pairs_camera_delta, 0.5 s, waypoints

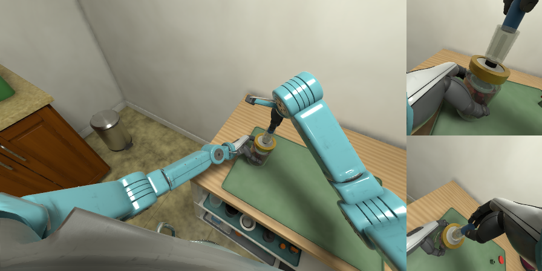R 230 -35 542, 0 61 79, 56 -66 51, 15, tips 15 32 124, 24 62 125, 6 61 125. L 229 69 680, 84 47 26, -24 77 -59, 73, tips 15 -3 124, 21 -90 126, 4 -92 125. Base. Camera 642, 0 -61 -79

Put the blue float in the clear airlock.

R: position x=+0 y=+10 z=+13 grip=-14 thumb thumb_x=+1 thumb_y=+10 thumb_z=-3 index index_x=-1 index_y=-4 index_z=-1 middle middle_x=+0 middle_y=-5 middle_z=-2 | L: position x=+0 y=+0 z=+0 rotation rx=+0.0 ry=+0.1 rz=+0.0 grip=-15 thumb thumb_x=+1 thumb_y=-23 thumb_z=-1 index index_x=-1 index_y=+15 index_z=+0 middle middle_x=+0 middle_y=+6 middle_z=+0 | base forward=+0 left=+0 turn_left=+0.0
